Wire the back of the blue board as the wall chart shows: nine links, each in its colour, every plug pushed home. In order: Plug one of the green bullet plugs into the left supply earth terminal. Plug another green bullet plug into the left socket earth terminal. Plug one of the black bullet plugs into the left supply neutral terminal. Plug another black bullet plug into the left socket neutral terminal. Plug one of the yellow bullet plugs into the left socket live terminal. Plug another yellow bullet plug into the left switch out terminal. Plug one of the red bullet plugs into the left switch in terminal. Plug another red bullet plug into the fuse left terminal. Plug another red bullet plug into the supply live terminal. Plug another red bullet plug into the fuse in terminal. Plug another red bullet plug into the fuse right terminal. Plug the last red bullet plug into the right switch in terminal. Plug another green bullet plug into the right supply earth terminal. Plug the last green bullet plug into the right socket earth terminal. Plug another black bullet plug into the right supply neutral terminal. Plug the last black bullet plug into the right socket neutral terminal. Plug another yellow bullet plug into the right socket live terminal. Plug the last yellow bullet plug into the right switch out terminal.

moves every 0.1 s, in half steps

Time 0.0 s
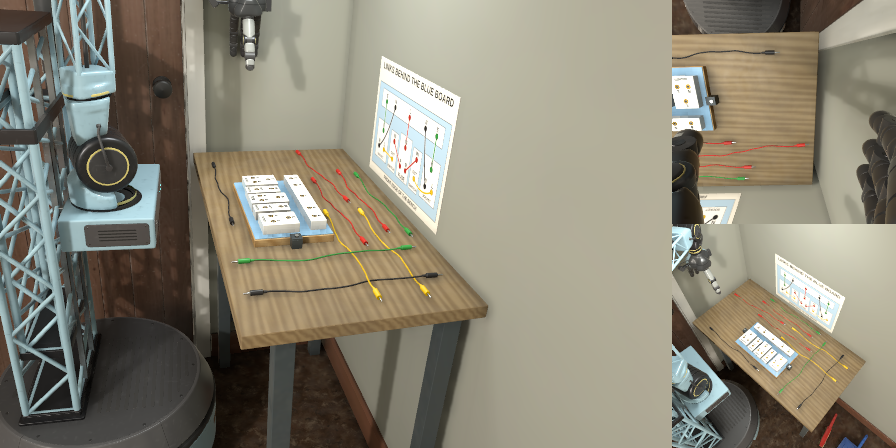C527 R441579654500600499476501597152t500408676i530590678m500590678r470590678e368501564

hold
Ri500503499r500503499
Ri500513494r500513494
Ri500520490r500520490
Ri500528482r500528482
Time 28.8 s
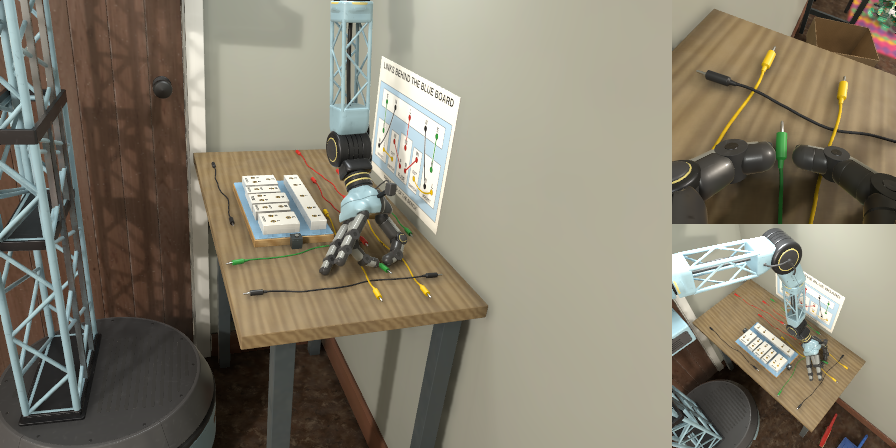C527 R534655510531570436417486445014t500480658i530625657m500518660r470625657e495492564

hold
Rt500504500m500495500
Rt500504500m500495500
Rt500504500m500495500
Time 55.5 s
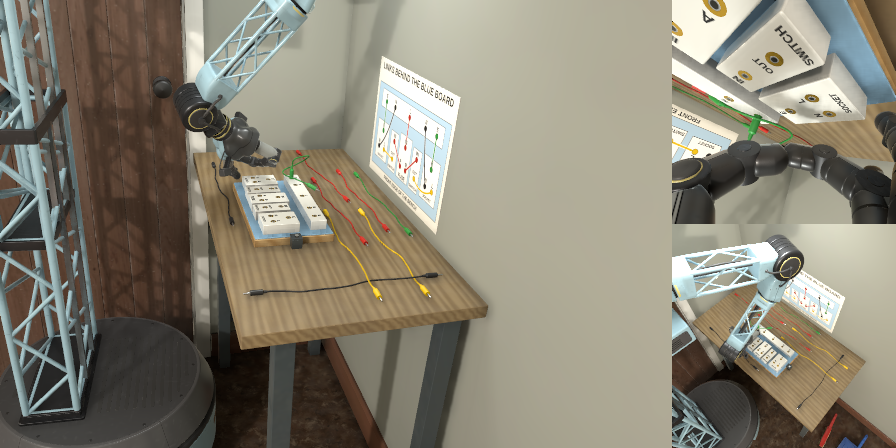C527 R462635595550565557415524548000t500491654i530594676m500508662r470594676e494495560

Rt500507497i500492503m500481486r500493503
Rt500503499i500491503m500486490r500491503
Rt500500501i500491503m500492494r500491503
Rt500497502i500496502m500498497r500495502
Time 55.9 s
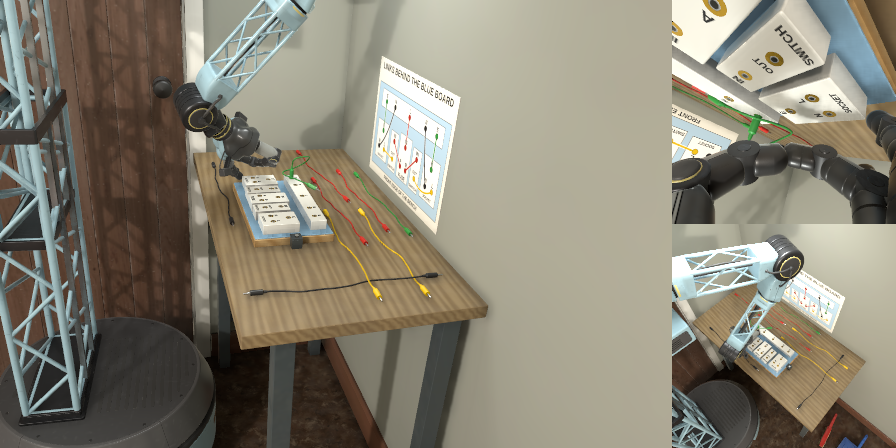C527 R462635595550565557415524548000t500491655i530587679m500508662r470588678e494495560

Rt500497502i500509497r500509497
Ri500516494r500516494
Ri500517493r500516493
R506498499495496506500t500497501i500514493m500499498r500514493
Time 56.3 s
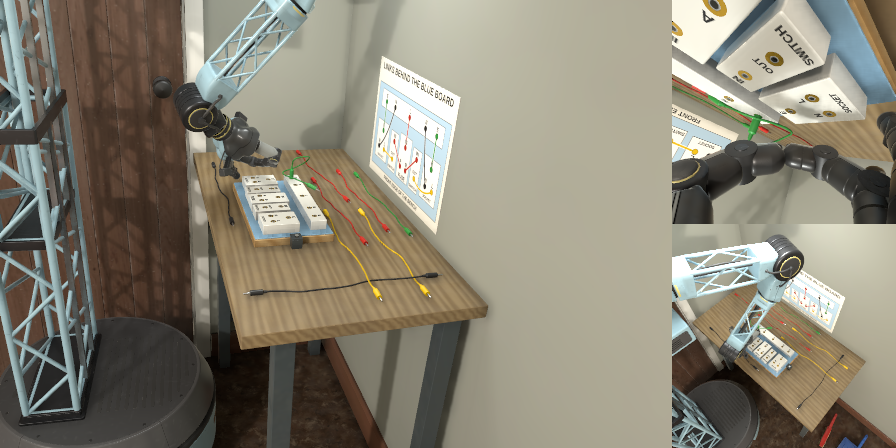C527 R462635595550565557415524548000t500489656i530596676m500509661r470596676e494495560

R513496500487490518500t500492501i500515491m500506499r500516491
R520494500478484526500t500488502i500520486m500513500r500519487
R523492502469480532500t500489501i500516489m500513500r500517488
R525490504463480532500t500493501i500512490r500512490
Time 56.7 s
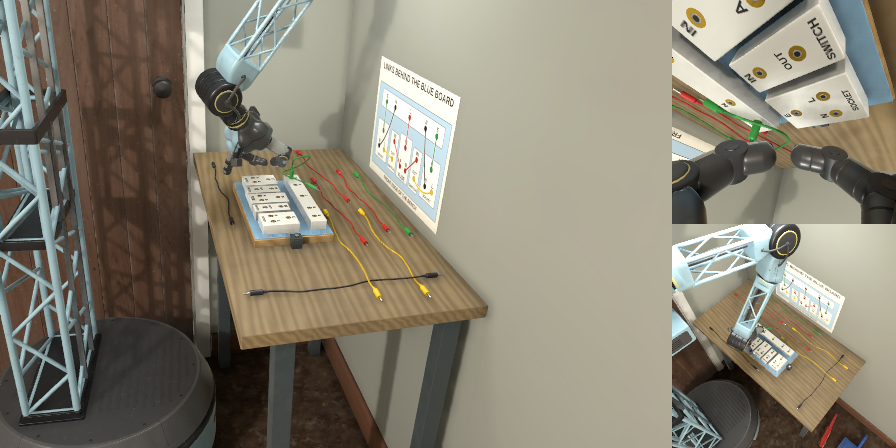C527 R465634594533579552408515535016t500479657i530620661m500518660r470618662e495477572

R525490504460480530500
R525492504457478528500m500501500e471394601
R525492504457476528500r500504496e467412590
R524494505459472524500i500503497m500499500r500505496e466432585
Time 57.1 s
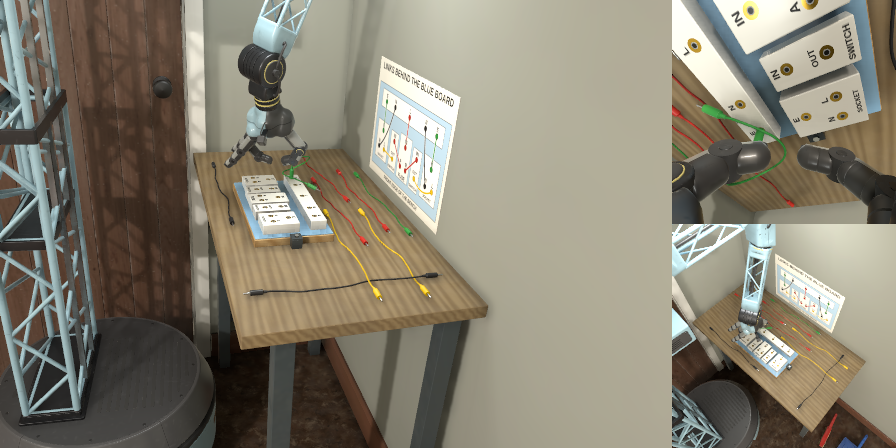C527 R469633594508595529401504516023t500476657i530621660m500522660r470621660e490456592

R524496505464470521500t500501500e474452558
R524496505466468519500e487466518
R524498501471466518500i500503497r500501499
R523500500480466517500
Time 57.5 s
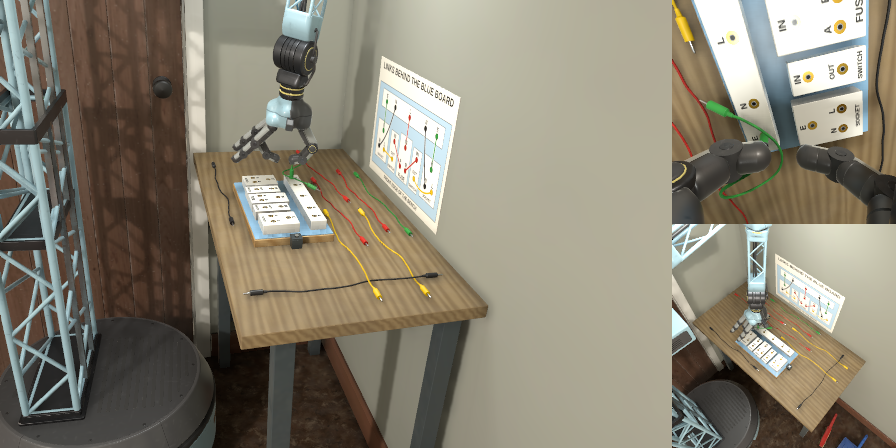C527 R473633595491599506401491492021t500477657i530620662m500521660r470625656e488448596

R526500499485466516500i500503497e525508396
R527500500488464516500i500503497e523520402
R528502503488456519500i500503497e520534413
R532506504489446522500i500503497e517548430
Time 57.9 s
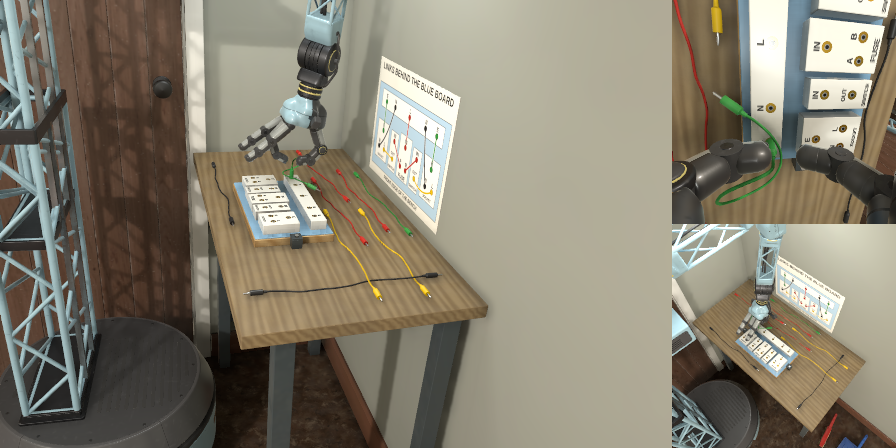C527 R479633595479597492409477465021t500477657i530617663m500521660r470625656e492452576

R536508502486438522500e512554467
R530510503480434513500e506548512
R526514505473432500500e502548544
R524514505472434487500e494534578
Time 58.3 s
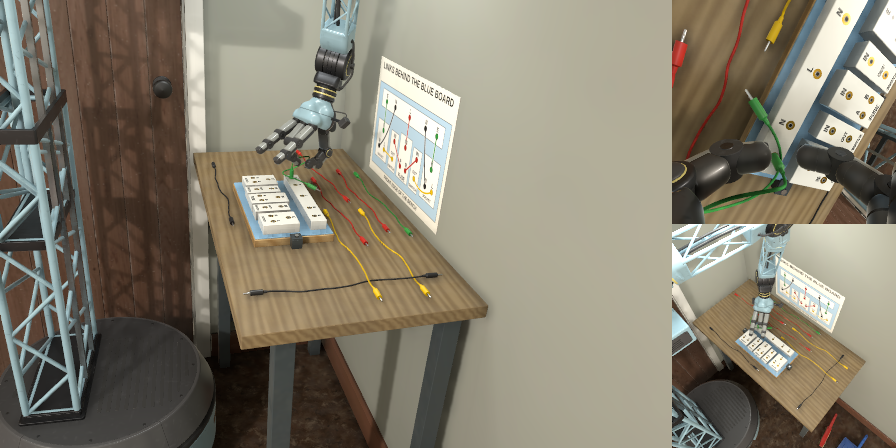C527 R486635594479592467438462432021t500477657i530616665m500521660r470625656e494463575

R519514504476440479500i500506495e482514617
R515512504479444474500e471502638
R513512502482442474500
R516514499485438474500i500505496
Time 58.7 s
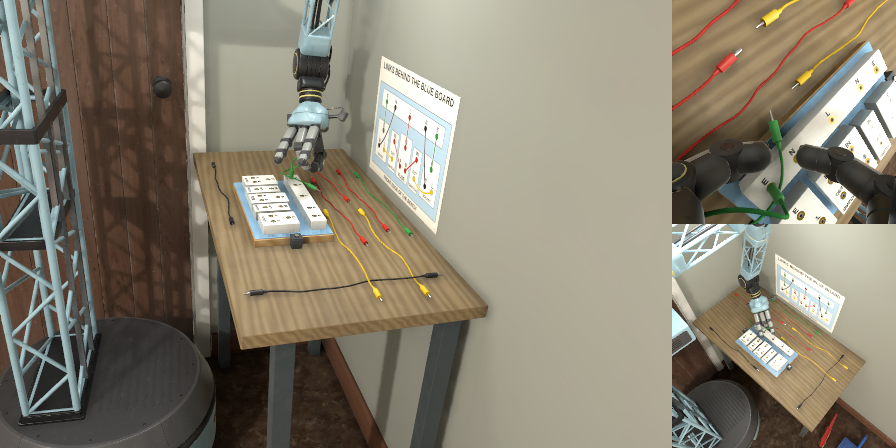C527 R491638594512587452466458416021t500477657i530618663m500521660r470625656e489465599

R513512500487444478500i500505496
R509508502492458484500i500505496e463518590
R506504499496476489500i500504496e476516552
hold
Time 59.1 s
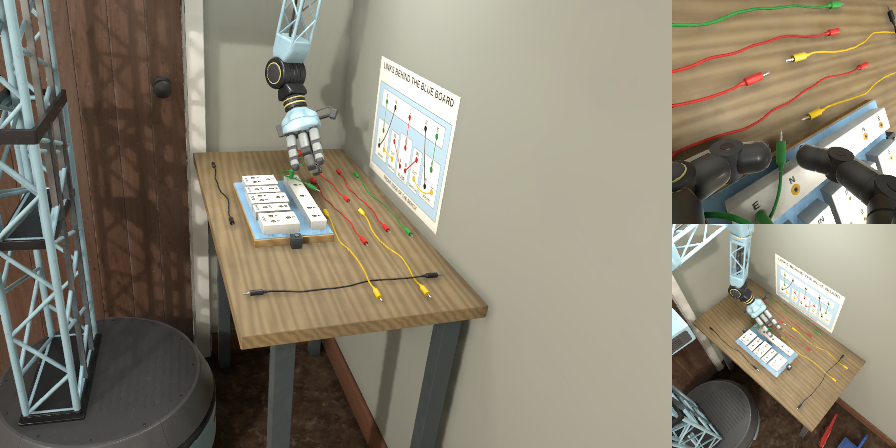C527 R494639595537581454488455411021t500477657i530623659m500521660r470625656e483468617

R500502497498496499500
R501498498
R498500499500500500500
hold
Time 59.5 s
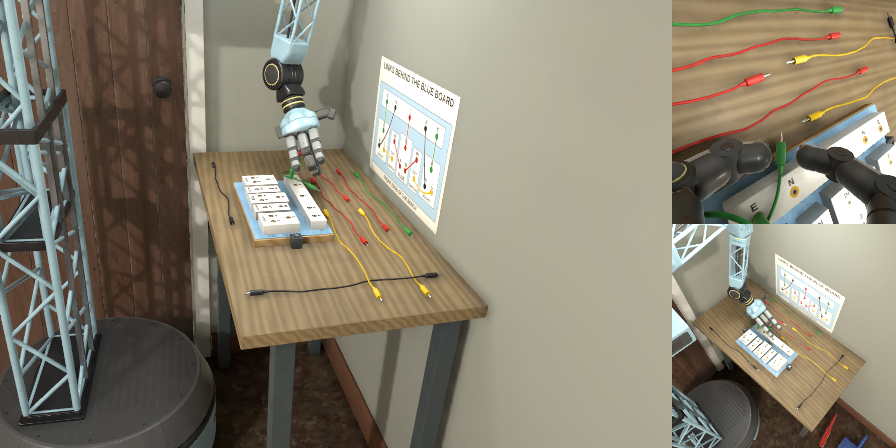C527 R494640594538580454489455412021t500477657i530624657m500521660r470625656e482469618

hold
hold
R495510496502500501500
R492518491502500504500
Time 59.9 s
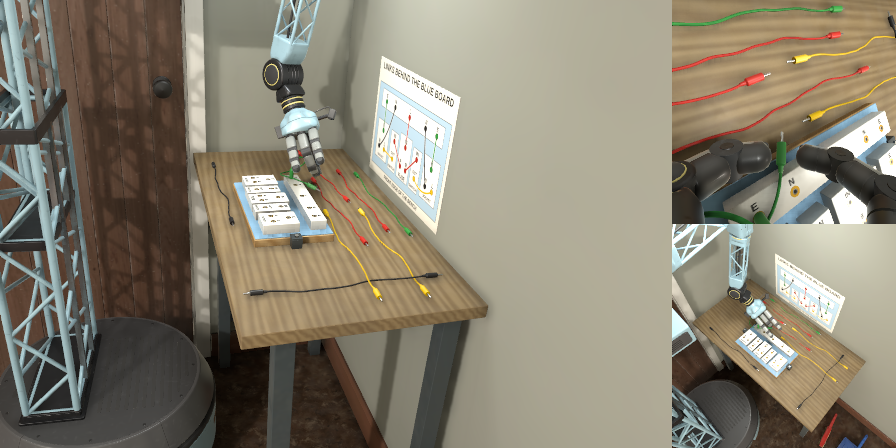C527 R494640594537581454489455411021t500477657i530624657m500521660r470625656e482469618

R491520488
R492518491
R492514494
R495510496
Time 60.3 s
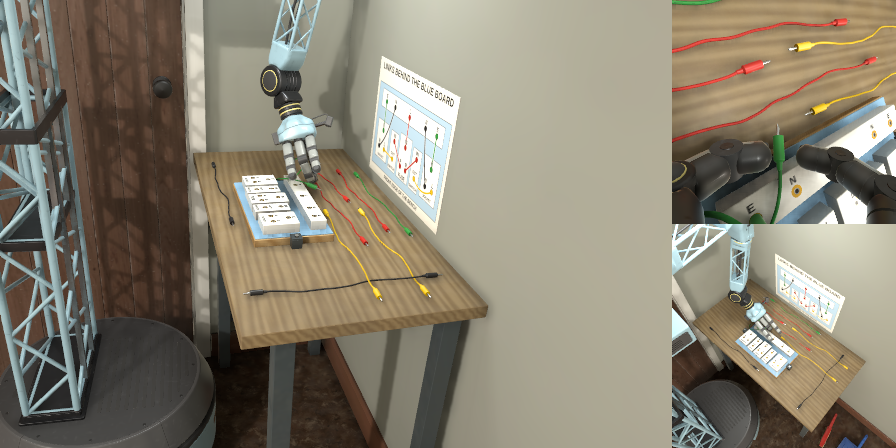C527 R492644592536582455490455411021t500477657i530624657m500521660r470625656e483473617

R498506496
R498504496
hold
hold
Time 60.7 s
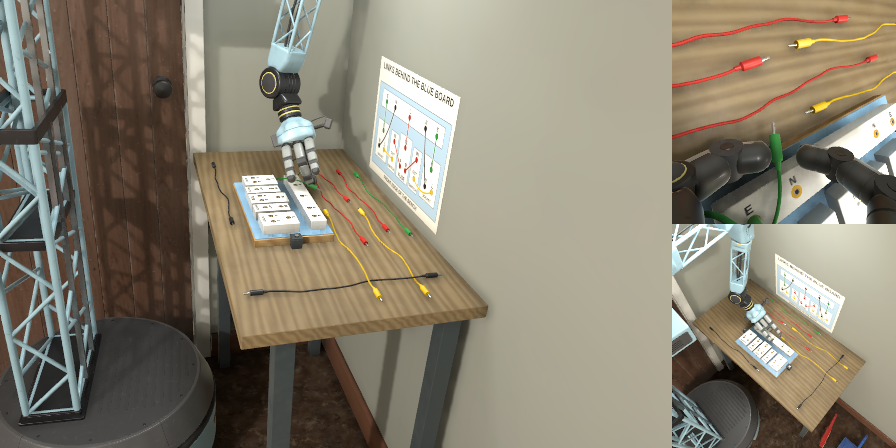C527 R492645592536581455490455411021t500477657i530624657m500521660r470625656e483474617

hold
Rt500501500m500498500
R499502502t500505500m500495500
hold
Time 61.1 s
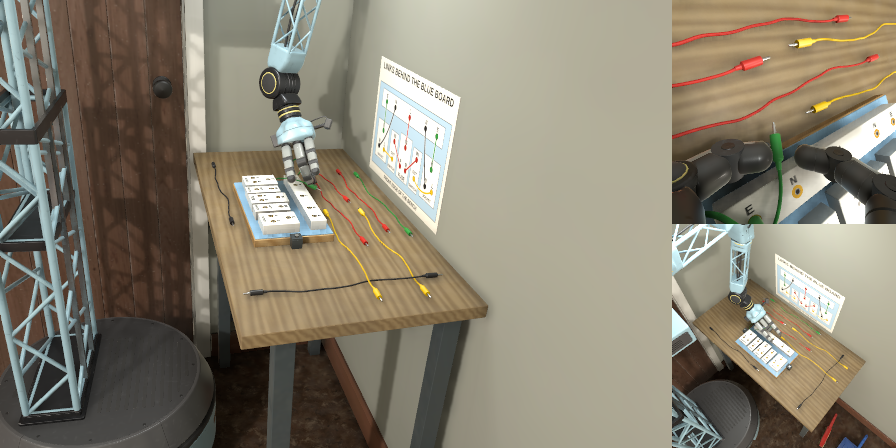C527 R491646592536582455490455411016t500479658i530624657m500518660r470625656e483474617

R500500500m500495500
Rt500503500m500495500
Rt500503500m500495500
Rt500503500m500495500
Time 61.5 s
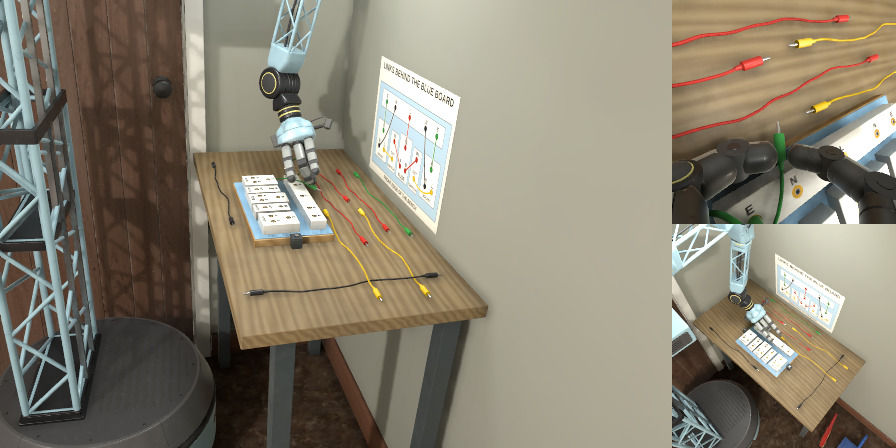C527 R491645592536582455490455411007t500482658i530624657m500513660r470625656e483474617

Rt500504500m500495500
R500494500t500504500m500495500
R498486499t500499500m500499500
R498478499t500506496i500497503m500490494r500497503
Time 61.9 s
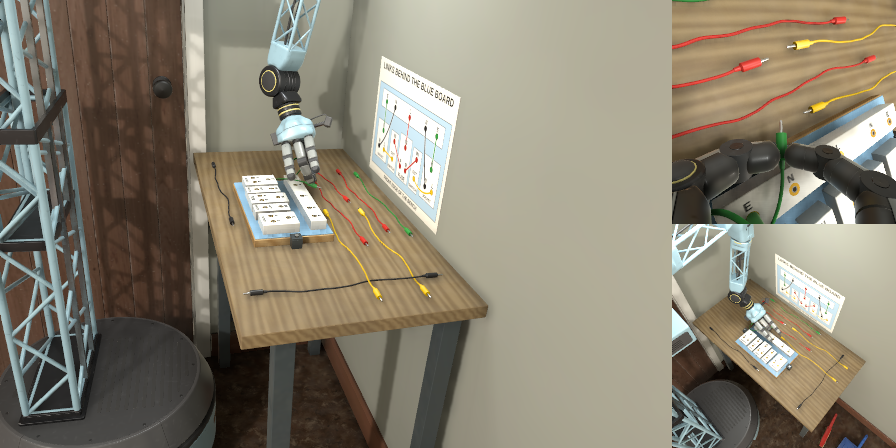C527 R491644592536582455490455411004t500484659i530624657m500510661r470625656e483473617

R500470500t500512493i500493506m500481488r500493506
R500462500t500516490i500493506m500475483r500493506e503462490
R500460500i500492506r500492506e502462491
R501472498t500517489i500492506r500492506
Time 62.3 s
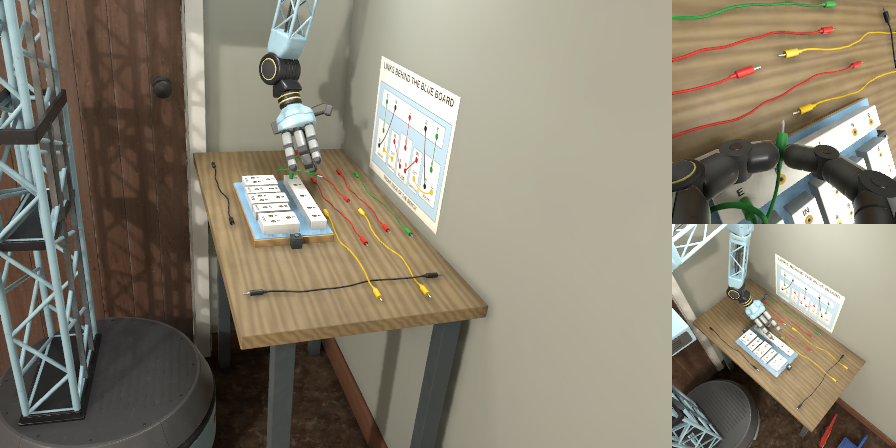C527 R492636592537582455490456411003t500483659i530616664m500509660r470617664e483465616

Ri500492506r500492506
Rt500518488i500492505m500475483r500492505
Ri500492505r500492505
Rt500519487i500492505m500476484r500492505
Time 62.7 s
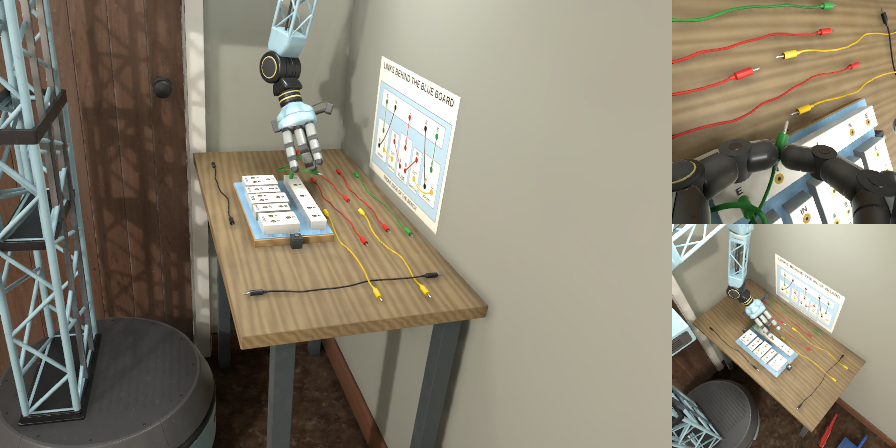C527 R492635592536582455490455411001t500482661i530607670m500507659r470607670e483464616

Ri500492505r500492505
Ri500492504r500492504
hold
R497498500502506504500
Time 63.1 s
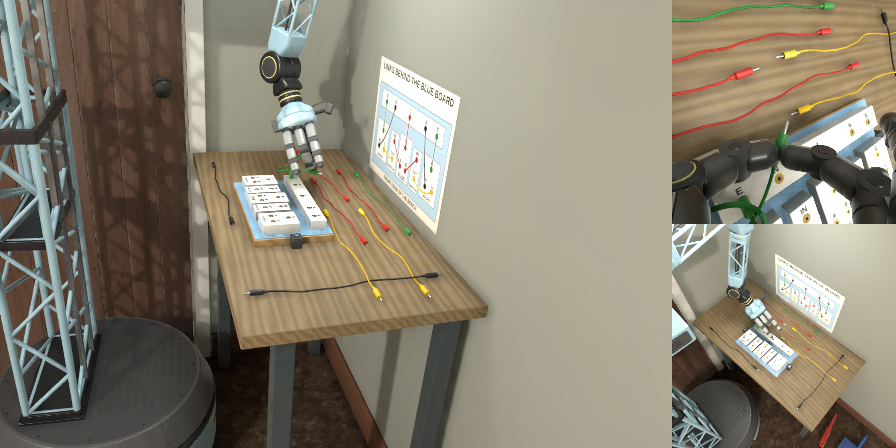C527 R492635592536582455490455411001t500482661i530598675m500507659r470599675e483464616

R494490501507520508500t500520486i500496501r500496502
R496482499510536513500
R494478498515550516500e526458422
R492478501520558520500t500517489m500482489e535462386
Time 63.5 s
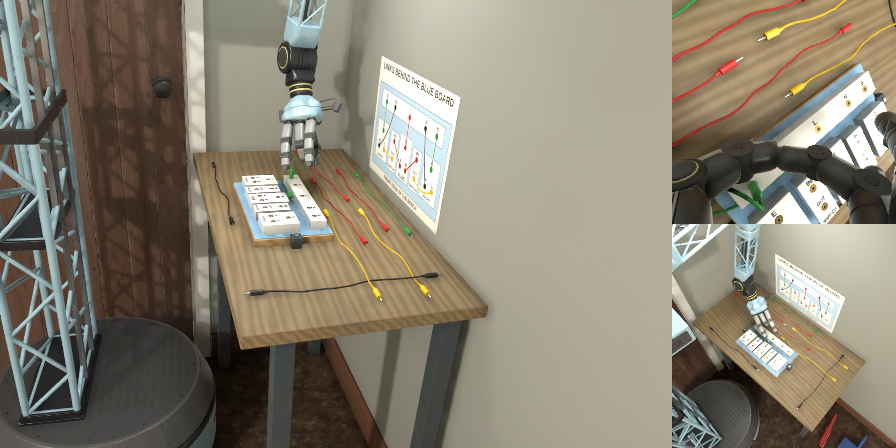C527 R489632592515588455467461414000t500485659i530594676m500503656r470595676e486457607

R493478500522558521500
R493482500523554520500
R491482498522550517500e521482383
R491484498522550517500e517490375
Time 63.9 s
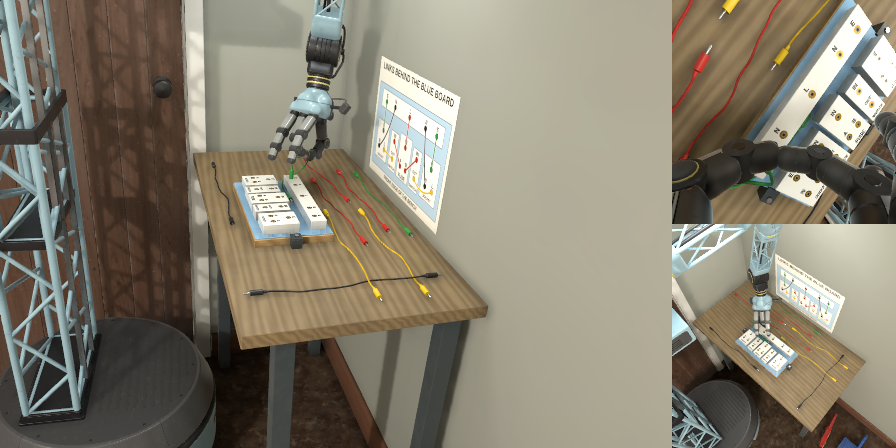C527 R487628592488594468440468427000t500486659i530594676m500503657r470595677e492452582

R490486497526550515500
R488488496529552512500t500513491i500494503m500487492r500494502e505496366
R486486495530552510500t500509493i500492503m500493496r500491503e498490383
R480484497535558504500t500505496i500491503m500499500r500491503e490484380
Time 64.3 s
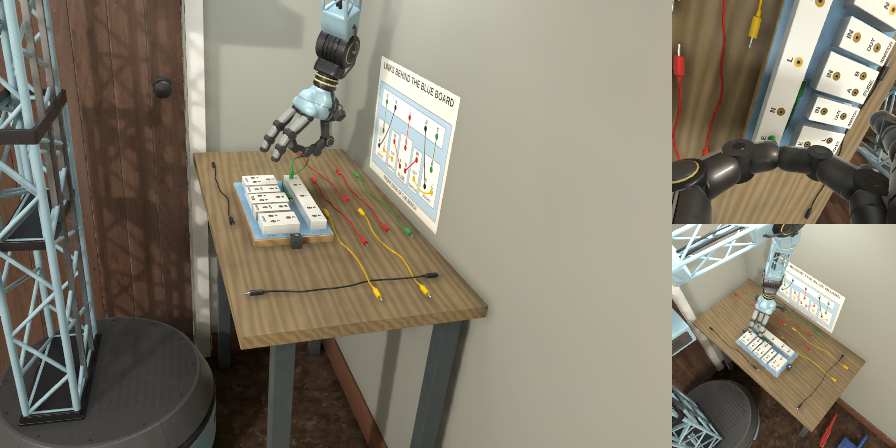C527 R484625592474596496418475449000t500486659i530588678m500503656r470589679e493450557

R474484495541564496500t500501498i500495502m500504502
R470484493537556488500i500508497r500508497
R472488494528540483500t500501498i500516494r500516493
R472490504522530481500t500501498i500518492r500518492
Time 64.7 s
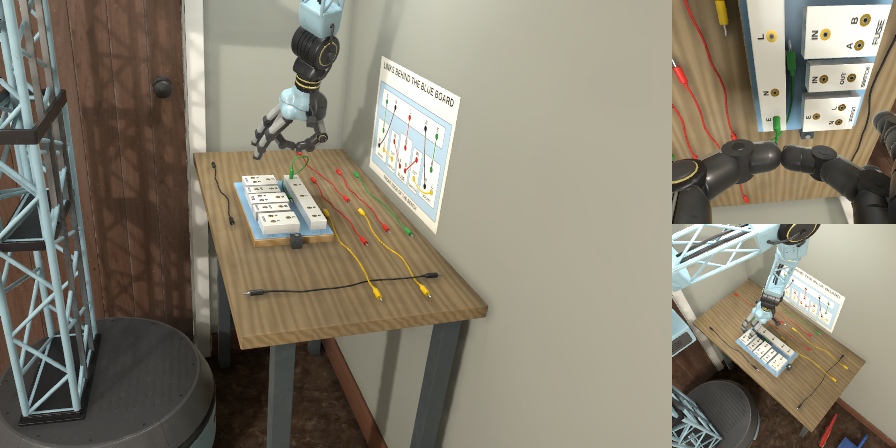C527 R479622592485596524403491476000t500486658i530593677m500507658r470593677e490444542

R471492506522524481500i500514493r500514493
R471492498522520481500t500506495i500510494m500491495r500510495
R468494493526520482500t500512492i500503498m500483489r500503498e505520506
R464500495538518486500t500513491i500494503m500482487r500495503e505552444
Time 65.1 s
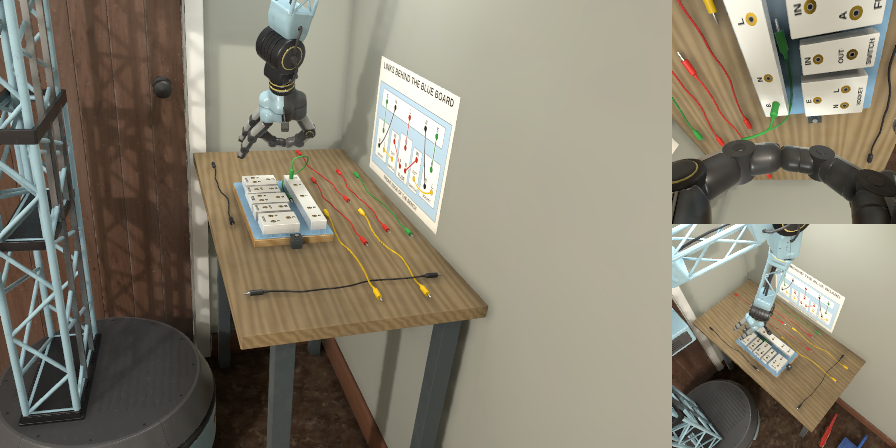C527 R473621593503591541400507493000t500487656i530607669m500505657r470608670e491444550

R461504498550518490500t500508495i500492505m500489493r500492505e503580402
R458510496553516492500t500504498i500492504m500494497r500492505e502602407
R458536499545510494500t500499500i500491504m500501500r500491504e509618452
R462564504534502495500t500497501i500491504m500504502r500494503e504636465
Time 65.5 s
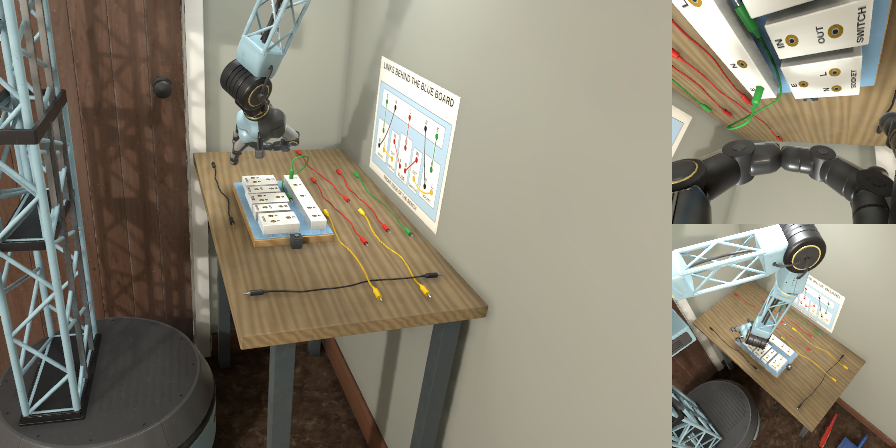C527 R465625593514570570401513508000t500486656i530596675m500506657r470596676e492463535

R474570505522500497500i500500501r500501499
R487556498i500508497r500507496
R495534496t500506497i500512494m500491495r500511494
R499516502t500512493i500507496m500482488r500507496
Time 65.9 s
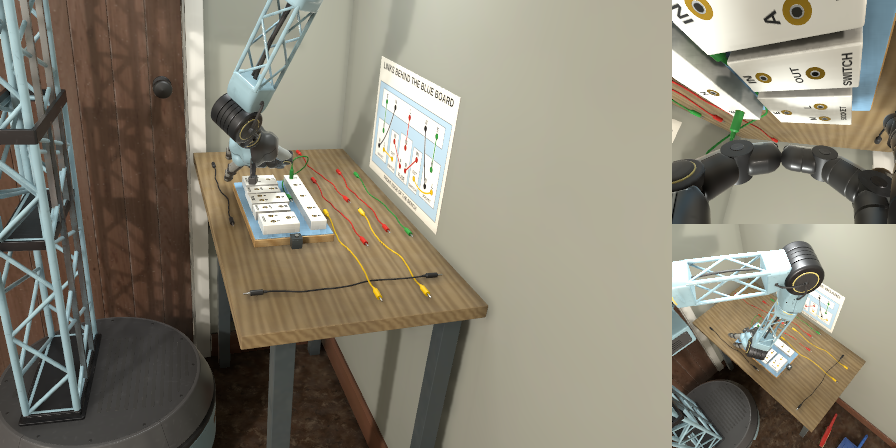C527 R462635593515565575401513509000t500486656i530603673m500506657r470603672e492481530

Rt500499501i500524483m500503502r500523484
Rt500499502i500521485
hold
hold
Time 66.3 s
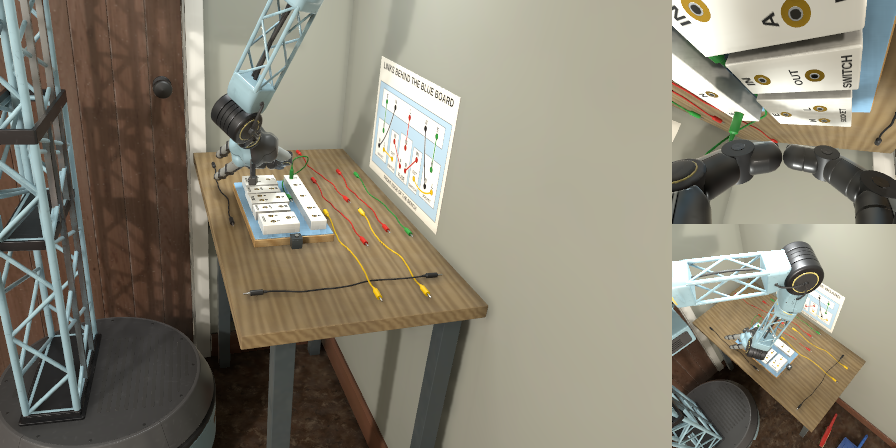C527 R462635593515565574401513509000t500486658i530624658m500510659r470623658e492482531

R509494514488496499500t500495501m500507501
R518490526478494499500t500493500m500509500
R519490534470496503500t500490500m500511500e516436579
R518492536466500505500t500492500m500509500e512436594
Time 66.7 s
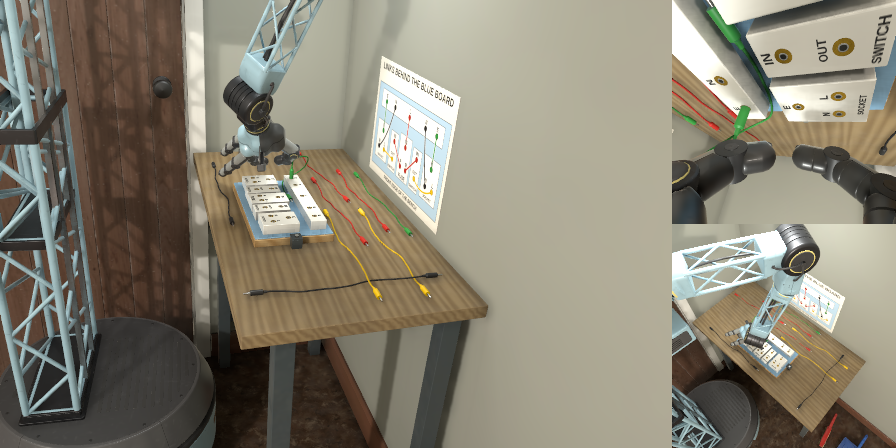C527 R465634599513577563401513504017t500479658i530625657m500519660r470624657e494473542

R516492532465500506500m500505500e510430620
R518494533464502508500e502436644
R518498533460510513500t500499500e492436654
R519498532460516517500
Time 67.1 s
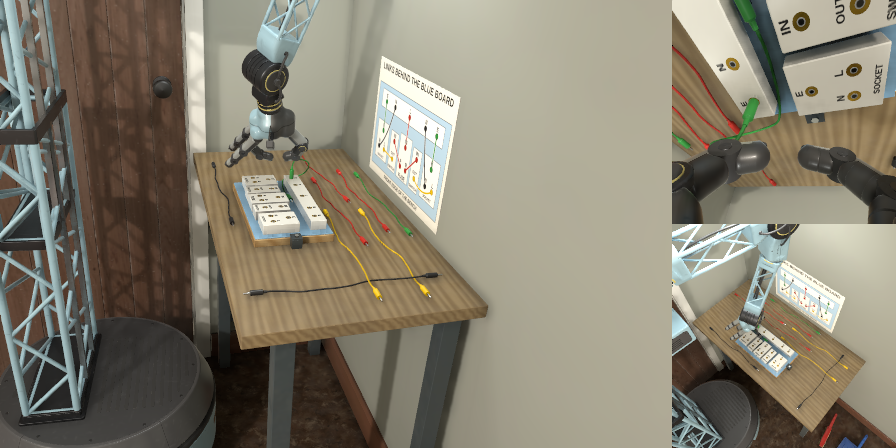C527 R469634604509590544400508504024t500476657i530625657m500522660r470624657e494460568

R517498530458518519500
R519504532457522520500t500501500m500499500
R521516536456528522500
R518526533459528522500
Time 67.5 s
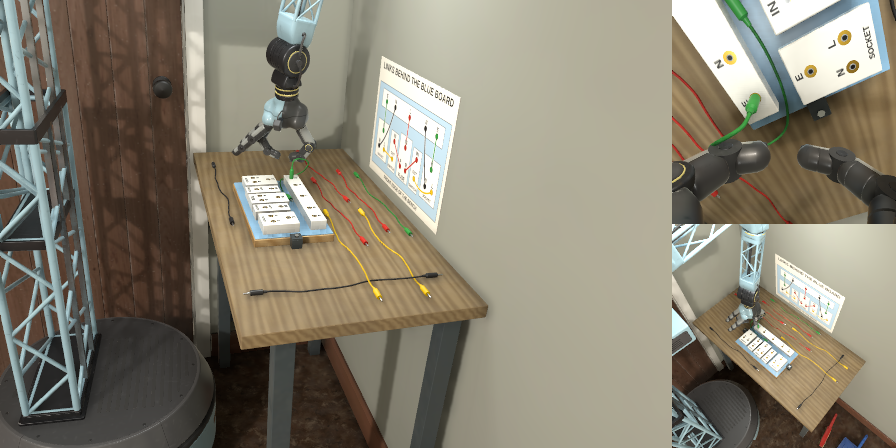C527 R473636610497599511403495522023t500476657i530625657m500522660r470624657e488452598

R512530521472520514500
R506530509487510508500
R503518500
hold
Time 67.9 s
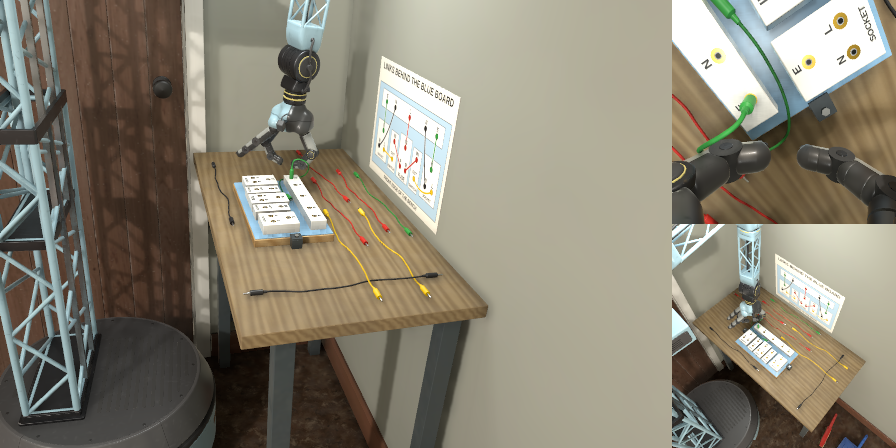C527 R474641612492600502405492529022t500476657i530625657m500522660r470624657e485456609

R500500500
hold
hold
hold
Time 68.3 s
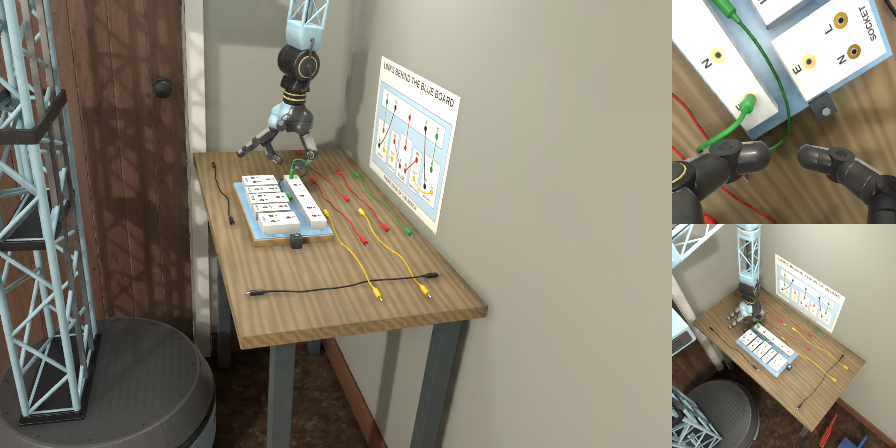C527 R474641612493600502405492529022t500476657i530625657m500522660r470624657e485456609

hold
hold
R499502502t500502500m500497500
R499506502t500501500m500498499
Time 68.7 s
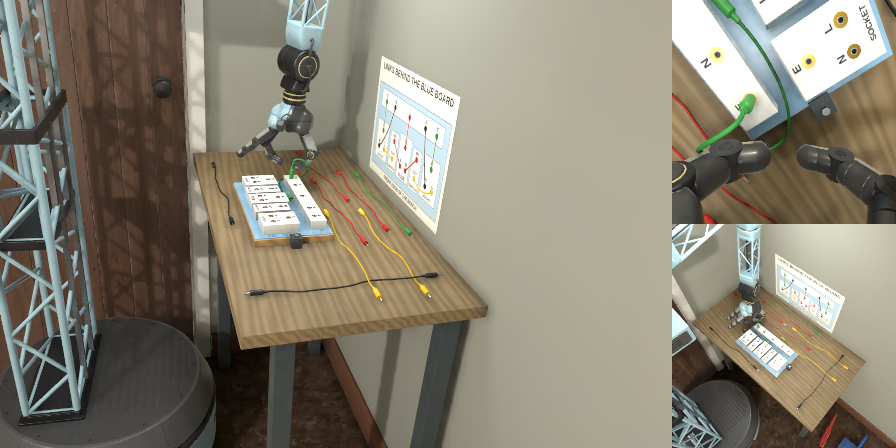C527 R473642612493600502405492529020t500477657i530625657m500520660r470624657e485456609

R498508503t500506498i500497502m500491496r500495504
R498510506t500502500i500500499m500499500r500501499
R498510506t500502499i500499500m500496499r500499500
R496510505t500506498i500495504m500491497r500495504
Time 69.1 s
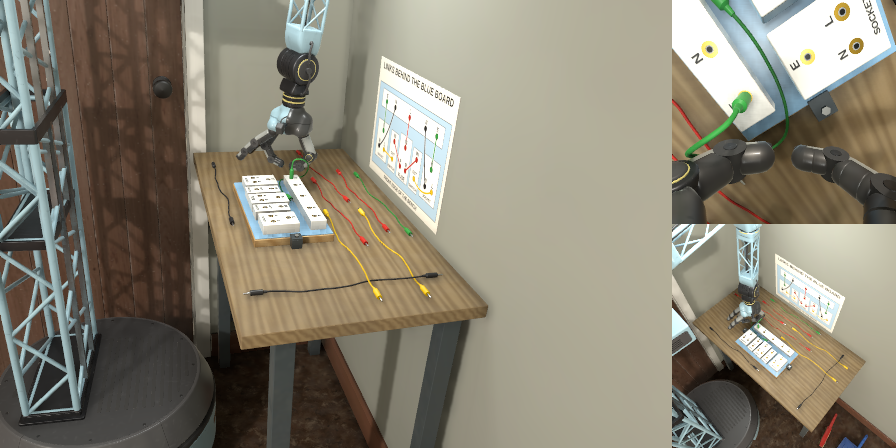C527 R473644613492600502405492529014t500480657i530623658m500517658r470623658e484458611

R498510503t500499501i500502499m500501501r500502499
R498510503t500499501m500504502
R498510506
R496510505
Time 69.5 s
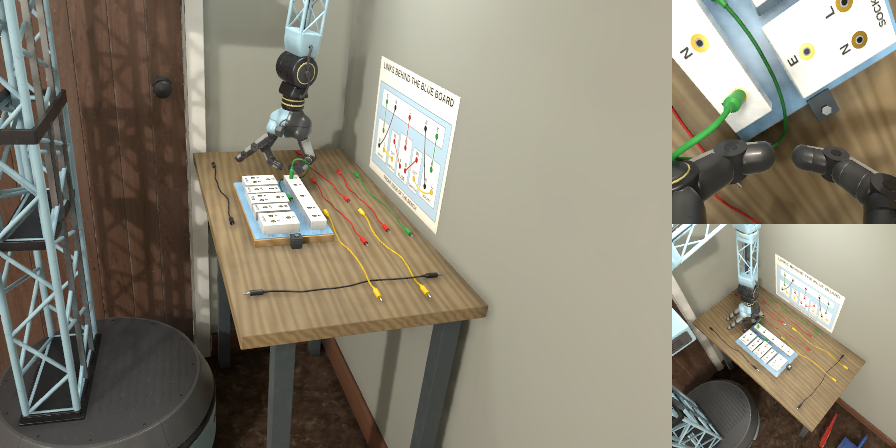C527 R473646614493600502405492529014t500480657i530625657m500517659r470624657e484461612

R496510505
R498510503
R499510502
R500510500
